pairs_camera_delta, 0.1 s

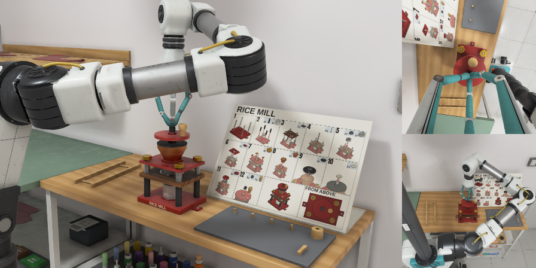R -79 -33 1190, -3 97 23, -83 11 -55, 0, tips 0 -3 200, 6 4 199, -5 4 200. Base. Camera 471, 2 -97 -22

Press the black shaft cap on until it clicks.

position x=+0 y=+2 z=+0 thumb thumb_x=+0 thumb_y=+8 thumb_z=-3 index index_x=-9 index_y=-6 index_z=-3 middle middle_x=+10 middle_y=-7 middle_z=-4 | base forward=+0 left=+0 turn_left=+0.0
